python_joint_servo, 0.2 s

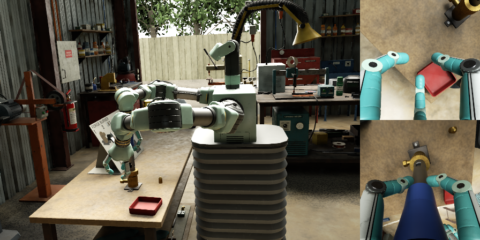R joints 98 5 -91 82 -118 110 88, 499 48 190, -1 0 -100, -69 73 0, 24, tips 0 -20 144, 18 10 144, -17 10 144. L joints 119 62 -126 118 -100 59 -66, 480 262 164, 27 -32 -91, -24 -94 26, 44, tips 0 30 146, 26 -15 145, -26 -15 145. Torso joints 405. Base. Camera 22 1475 653, 16 -96 -22, -99 -15 -5
right.servo_j([1.715, 0.087, -1.590, 1.433, -2.051, 1.928, 1.532])
right.gripper.move(0.024)
right.move_thumb(0.000, -0.020, 0.144)
right.move_index(0.018, 0.010, 0.144)
right.move_middle(-0.017, 0.010, 0.144)
left.servo_j([2.078, 1.081, -2.196, 2.065, -1.738, 1.025, -1.146])
left.gripper.move(0.044)
left.move_thumb(0.000, 0.030, 0.146)
left.move_index(0.026, -0.015, 0.145)
left.move_middle(-0.026, -0.015, 0.145)
torso.move(0.405)
base.move(0.000, 0.000, 0.000)

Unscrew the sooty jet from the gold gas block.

right.servo_j([1.733, 0.088, -1.584, 1.432, -2.042, 1.940, 1.526])
right.gripper.move(0.009)
right.move_thumb(0.000, 0.011, 0.125)
right.move_index(-0.017, -0.010, 0.115)
right.move_middle(0.018, -0.010, 0.115)
left.servo_j([2.071, 1.085, -2.188, 2.068, -1.745, 1.030, -1.144])
left.gripper.move(0.027)
left.move_thumb(0.000, 0.019, 0.142)
left.move_index(0.012, -0.008, 0.140)
left.move_middle(-0.013, -0.008, 0.140)
